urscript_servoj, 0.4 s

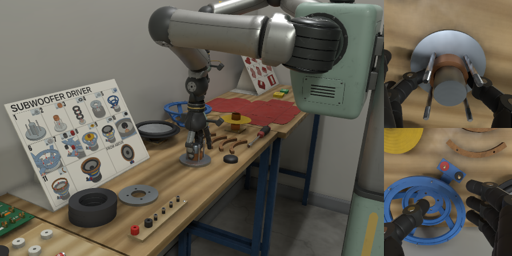R joints 118 34 -130 90 -67 23 48, 588 -273 1022, -1 0 -100, -6 100 0, 48, tips 0 -34 145, 23 32 147, 0 32 147, -23 32 147. L joints 96 7 -116 97 -66 4 94, 461 4 885, -3 2 -100, -9 100 2, 43, tips 0 32 145, 23 -78 145, 0 -29 147, -23 -78 145. Torso joints 782. Base. Camera -92 1073 1380, 44 -84 -32, -88 -48 3
servoj([2.0558, 0.5997, -2.2670, 1.5631, -1.1682, 0.4001, 0.8451]) # right
rq_move(158) # right
set_thumb([0.000, -0.034, 0.145]) # right
set_index([0.023, 0.032, 0.147]) # right
set_middle([0.000, 0.032, 0.147]) # right
set_ring([-0.023, 0.032, 0.147]) # right
servoj([1.6675, 0.1237, -2.0201, 1.6894, -1.1460, 0.0684, 1.6460]) # left
rq_move(167) # left
set_thumb([0.000, 0.032, 0.145]) # left
set_index([0.023, -0.078, 0.145]) # left
set_middle([0.000, -0.029, 0.147]) # left
set_ring([-0.023, -0.078, 0.145]) # left
set_torso([0.782])
set_base([0.000, 0.000, 0.0000])

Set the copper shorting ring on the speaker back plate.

set_index([0.023, 0.031, 0.146]) # right
set_middle([0.000, 0.031, 0.146]) # right
set_ring([-0.023, 0.031, 0.146]) # right
servoj([1.6636, 0.1239, -2.0217, 1.6881, -1.1431, 0.0635, 1.6443]) # left
rq_move(196) # left
set_thumb([0.000, 0.023, 0.144]) # left
set_index([0.023, -0.077, 0.145]) # left
set_middle([0.000, -0.016, 0.143]) # left
set_ring([-0.023, -0.077, 0.145]) # left
set_base([0.000, 0.000, 0.0001])
